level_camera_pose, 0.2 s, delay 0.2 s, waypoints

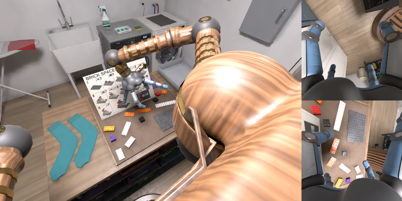R -30 611 568, 51 85 -9, -13 -3 -99, 138, tips 0 -83 179, 147 0 157, 0 75 179, -146 0 157. L -703 599 -109, 0 100 0, 65 0 76, 195, tips 0 110 179, 110 0 179, 0 -110 179, -110 0 179. Base. Head -50 48. Camera 1667, 0 75 66, 100 0 0
R492653392551585491487497401138t500500500i500500500m500500500r500500500 L324650223500600500565500576195t500500500i500500500m500500500r500500500 B500500500 E500500

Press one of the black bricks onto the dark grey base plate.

R493653392551586491487498401120t500513500m500496500 L325650223500600500565500576195
